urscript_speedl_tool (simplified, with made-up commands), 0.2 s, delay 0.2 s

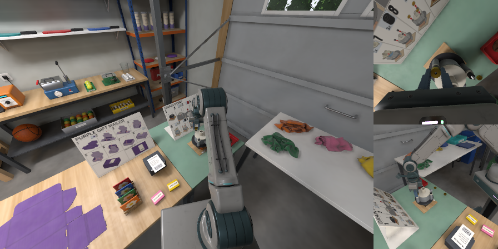R 73 666 684, 0 100 0, 99 0 -10, 24. Base. Camera 822, 0 68 73, 100 0 0

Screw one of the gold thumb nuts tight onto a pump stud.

speedl(in_tool([-0.001, 0.006, 0.000, 0.00, 0.00, 2.26]), a=5)
rq_move(255)
set_base([0.000, 0.000, 0.00])
